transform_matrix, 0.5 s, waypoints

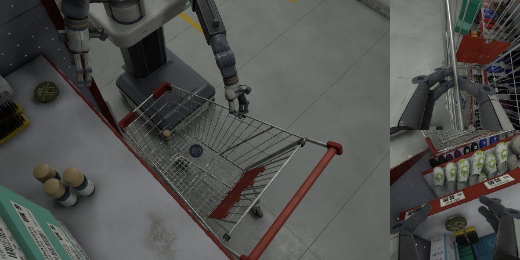R 406 -564 1239, 7 -37 -92, 95 -25 18, 91, tips 0 -54 145, 12 53 147, -12 53 147. L 721 -130 855, 61 -16 -77, 3 -97 23, 0, tips 0 3 144, 12 -8 145, -12 -1 144. Camera 1051 -699 1974, -33 31 -89, 69 73 0
right matrix: 0.298 0.952 0.075 0.406 0.893 -0.251 -0.374 -0.564 -0.337 0.178 -0.925 1.239; gripper: 0.091; thumb: 0.000 -0.054 0.145; index: 0.012 0.053 0.147; middle: -0.012 0.053 0.147
left matrix: 0.789 0.026 0.614 0.721 0.161 -0.973 -0.165 -0.130 0.594 0.229 -0.772 0.855; gripper: 0.000; thumb: 0.000 0.003 0.144; index: 0.012 -0.008 0.145; middle: -0.012 -0.001 0.144

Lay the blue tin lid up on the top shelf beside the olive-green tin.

right matrix: 0.179 0.936 0.302 0.460 0.961 -0.101 -0.256 -0.462 -0.209 0.336 -0.918 1.083; gripper: 0.090; index: 0.012 0.053 0.146
left matrix: 0.790 0.015 0.612 0.720 0.156 -0.972 -0.177 -0.130 0.592 0.236 -0.770 0.856; thumb: 0.000 -0.019 0.129; index: 0.012 0.011 0.135; middle: -0.012 0.014 0.135
